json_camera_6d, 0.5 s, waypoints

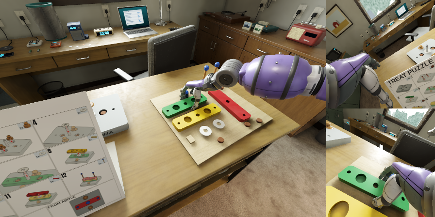R 113 -27 611, -18 76 63, -49 -62 61, 61, tips 15 9 124, 24 85 125, 7 84 125, -10 40 66. L -512 34 97, 0 70 71, 46 63 -62, 96, tips 15 12 123, 21 -106 124, 4 -106 125, -13 -107 122. Base. Head -27 45. Camera 441, 0 -70 -71
{"right": {"position": [0.113, -0.027, 0.611], "rotation": [-0.853, 0.198, -0.483, -0.490, -0.624, 0.609], "gripper": 0.061, "thumb": [0.015, 0.009, 0.124], "index": [0.024, 0.085, 0.125], "middle": [0.007, 0.084, 0.125], "ring": [-0.010, 0.040, 0.066]}, "left": {"position": [-0.512, 0.034, 0.097], "rotation": [0.888, -0.328, 0.322, 0.460, 0.632, -0.624], "gripper": 0.096, "thumb": [0.015, 0.012, 0.123], "index": [0.021, -0.106, 0.124], "middle": [0.004, -0.106, 0.125], "ring": [-0.013, -0.107, 0.122]}, "base": [0.000, 0.000, 0.000], "head": [-0.477, 0.793]}

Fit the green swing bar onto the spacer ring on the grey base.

{"right": {"position": [0.113, -0.026, 0.612], "rotation": [-0.853, 0.197, -0.483, -0.490, -0.621, 0.611], "gripper": 0.051, "thumb": [0.015, 0.011, 0.124], "index": [0.024, 0.076, 0.125], "middle": [0.006, 0.078, 0.125], "ring": [-0.010, 0.041, 0.065]}, "left": {"position": [-0.512, 0.034, 0.098], "rotation": [0.888, -0.328, 0.322, 0.460, 0.632, -0.624], "gripper": 0.096, "thumb": [0.015, 0.012, 0.123], "index": [0.021, -0.106, 0.124], "middle": [0.004, -0.106, 0.125], "ring": [-0.013, -0.107, 0.122]}, "base": [-0.001, 0.000, 0.000], "head": [-0.478, 0.793]}
